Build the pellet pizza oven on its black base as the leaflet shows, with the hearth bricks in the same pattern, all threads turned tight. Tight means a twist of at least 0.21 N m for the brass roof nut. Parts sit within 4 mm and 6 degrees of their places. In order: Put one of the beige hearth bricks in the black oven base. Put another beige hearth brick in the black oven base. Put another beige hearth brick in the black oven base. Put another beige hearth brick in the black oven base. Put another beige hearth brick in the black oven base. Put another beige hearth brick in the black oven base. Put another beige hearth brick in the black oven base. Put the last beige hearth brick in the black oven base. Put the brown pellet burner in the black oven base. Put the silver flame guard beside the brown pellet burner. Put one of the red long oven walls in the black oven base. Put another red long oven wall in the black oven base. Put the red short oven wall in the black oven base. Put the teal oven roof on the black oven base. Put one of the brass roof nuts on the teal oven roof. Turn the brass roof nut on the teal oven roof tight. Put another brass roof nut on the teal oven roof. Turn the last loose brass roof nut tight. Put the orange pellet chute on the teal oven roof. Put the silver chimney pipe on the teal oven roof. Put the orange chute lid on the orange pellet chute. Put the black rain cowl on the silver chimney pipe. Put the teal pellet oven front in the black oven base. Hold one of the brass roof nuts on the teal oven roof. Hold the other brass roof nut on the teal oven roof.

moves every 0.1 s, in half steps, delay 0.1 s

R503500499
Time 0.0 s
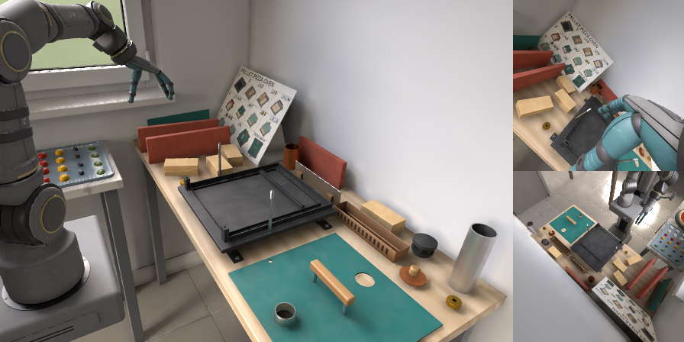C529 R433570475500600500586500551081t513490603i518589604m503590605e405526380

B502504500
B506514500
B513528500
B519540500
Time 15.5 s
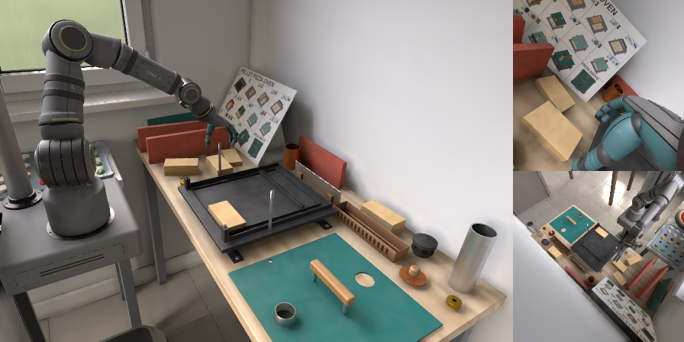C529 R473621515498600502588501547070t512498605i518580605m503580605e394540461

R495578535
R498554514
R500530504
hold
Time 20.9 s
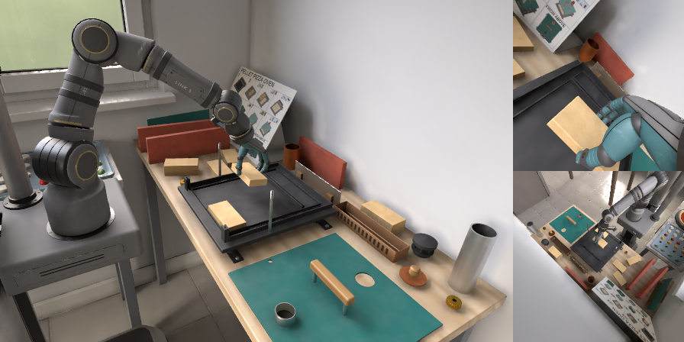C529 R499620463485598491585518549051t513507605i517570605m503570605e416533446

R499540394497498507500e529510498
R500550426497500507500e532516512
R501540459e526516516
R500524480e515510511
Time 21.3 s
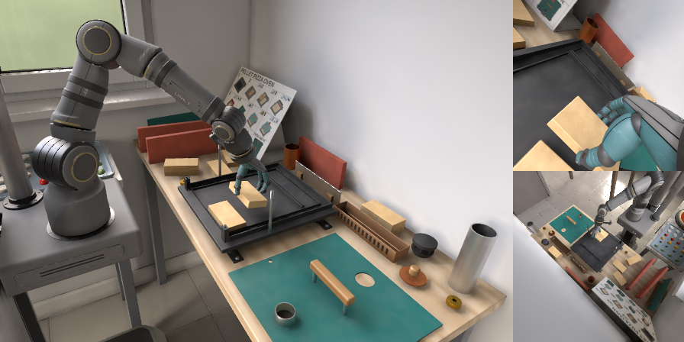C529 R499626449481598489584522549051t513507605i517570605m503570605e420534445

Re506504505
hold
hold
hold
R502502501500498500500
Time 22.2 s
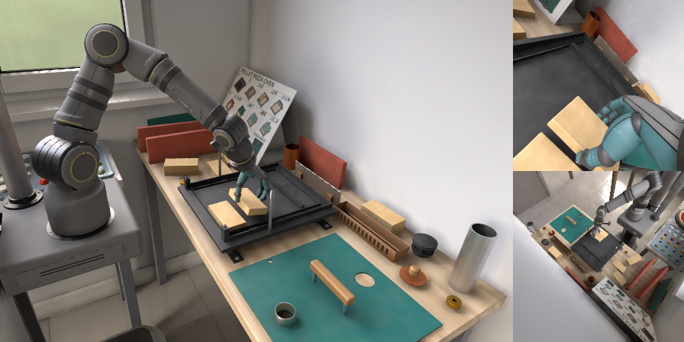C529 R499630448480597488584523550051t513507605i517570605m503570605e423537449

R500528500e513516519
R502520496e511516516
R502514495e509512515
R501506492e503508508
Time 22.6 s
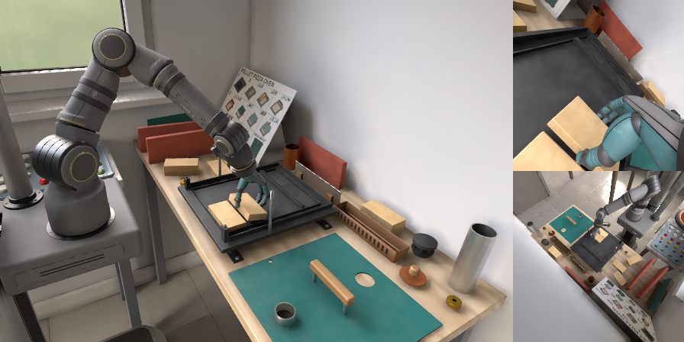C529 R499634448480597488584523550051t513507605i517570605m503570605e424539452

R499502493e501502503
R496500494t500524497i500484498m501491499e498500499
R495502496e498498499
hold
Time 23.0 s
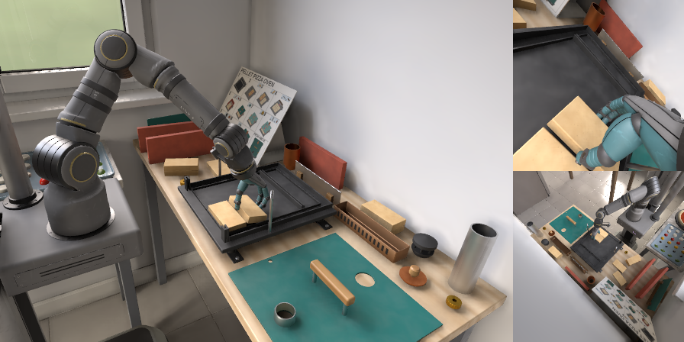C529 R499634447480597488584523550051t512507605i518570605m503571605e425540452

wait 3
Rt501519498i500488499m500493499
Rt500506500i500496500m500498500
Rt500499500i500501500m500501500
Rt500499500i500501500m500501500
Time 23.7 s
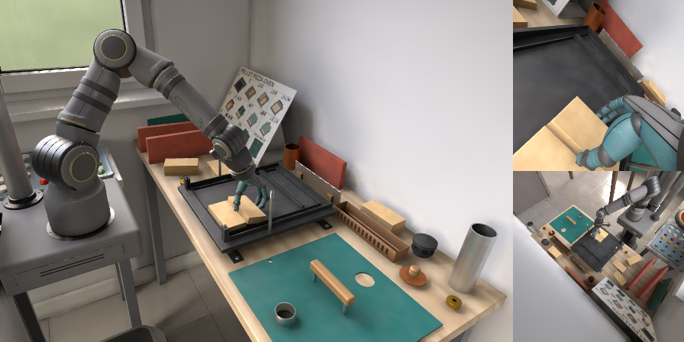C529 R499634447480597488584523550053t511505605i518570605m504571605e425540452

Rt500499500i500502500m500502500
Rt500499500i500503500m500503500
Rt500498500i500504500m500504500
Rt501499500
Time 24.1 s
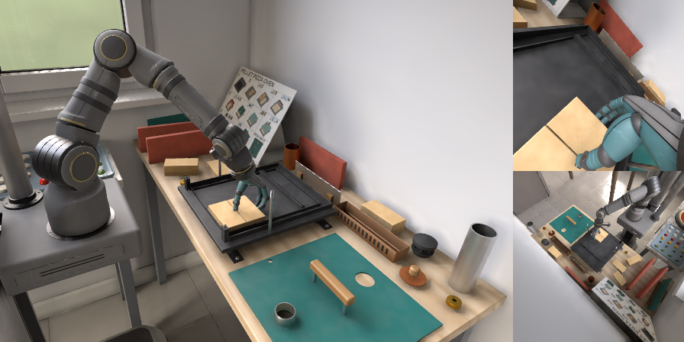C529 R499634447480597488584523550057t511503605i518573605m504573605e425540452

R500498500
R500482500
R502464505
R504456535502502496500
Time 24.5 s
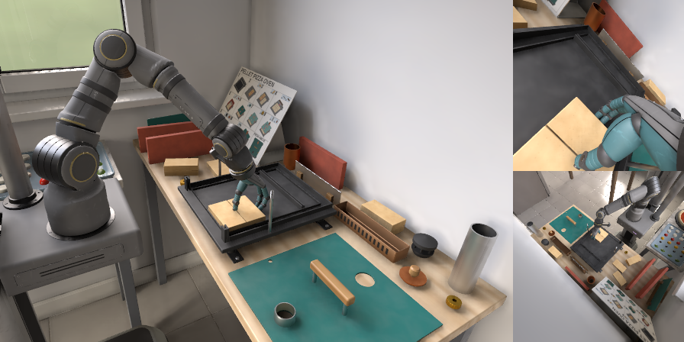C529 R499633447480597488584523550060t512503605i518575605m504575605e423539452

R508462571502504495500t501497500i500504500m500503500
R508474609503506493500t501495500i500506500m500505500
R511484632503508493500
R511492643503508493500
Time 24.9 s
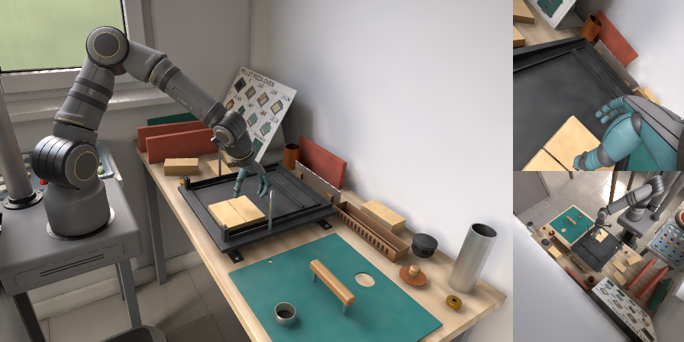C529 R500628458482598490585521548067t513499605i518579605m504579605e418540456

R511496647504510491500
R509500648504510491500
R504500648506510492500
R498500648506508492500
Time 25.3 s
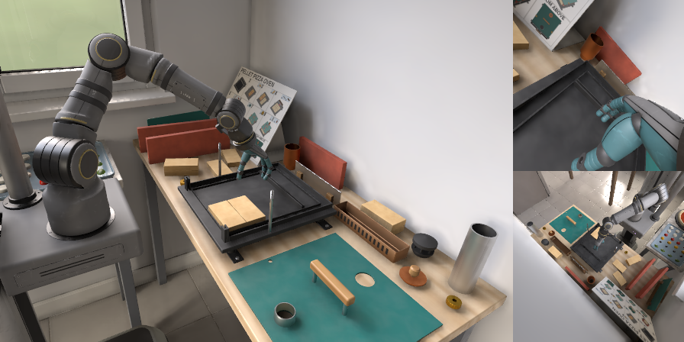C529 R501627478486599492588517544070t513498605i518581605m504580605e415544464

R491500647506508492500
R483500646504508491500
R473500644504508491500
R462500641504508491500
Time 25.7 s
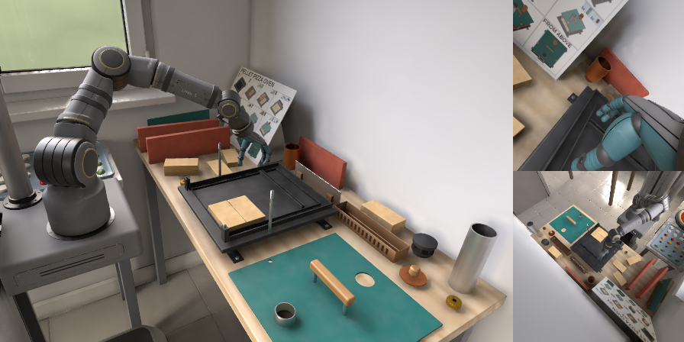C529 R500627504490599495591511540070t513498605i518581605m504580605e409556474

R450500637504508491500
R441502633504510491500
R433508630504510491500
R432522623506510492500
